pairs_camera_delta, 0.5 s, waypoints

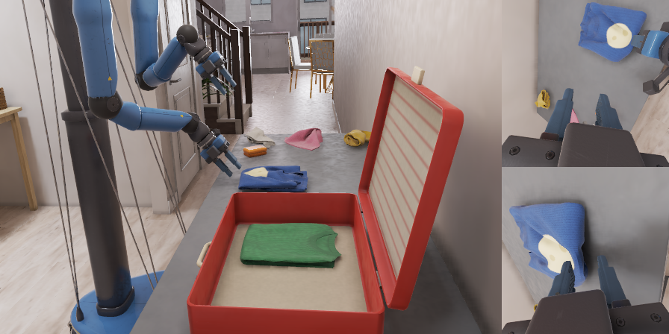R -61 8 1600, 67 72 18, -73 61 30, 34. L -80 -282 1591, 62 76 19, -78 56 29, 34. Base. Camera 574, -4 -95 -32

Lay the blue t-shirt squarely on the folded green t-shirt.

R: position x=-13 y=-33 z=-21 rotation rx=+0.0 ry=-2.2 rz=+3.7 | L: position x=+1 y=+1 z=+1 rotation rx=+0.2 ry=-0.1 rz=+0.2 | base forward=+0 left=+0 turn_left=+0.0
